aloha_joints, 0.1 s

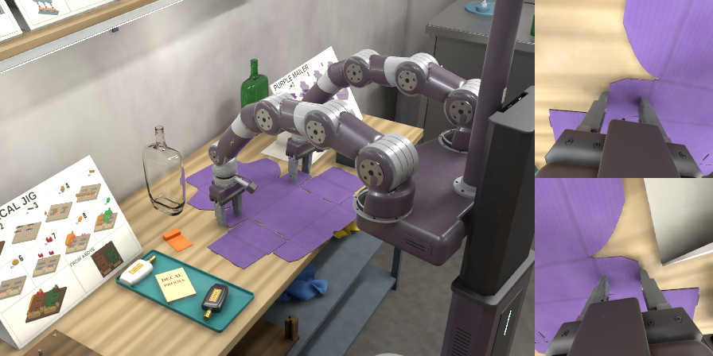R joints -2 76 10 54 6 39 -2, 579 -158 799, 1 6 -100, 0 -100 -6, 56. L joints -2 77 11 52 5 40 -2, 580 161 799, 0 -6 -100, 0 -100 6, 56. Torso joints 773. Base. Camera -522 1204 1882, 57 -63 -53, -74 -67 -1
[-0.030, 1.335, 0.187, 0.909, 0.087, 0.706, -0.038, 0.60, -0.034, 1.329, 0.177, 0.944, 0.097, 0.680, -0.036, 0.60, 0.773, 0.000, 0.000, 0.000]

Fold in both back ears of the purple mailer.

[-0.035, 1.303, 0.193, 0.932, 0.101, 0.708, -0.042, 0.58, -0.037, 1.300, 0.181, 0.964, 0.111, 0.685, -0.043, 0.59, 0.774, 0.000, 0.000, 0.000]
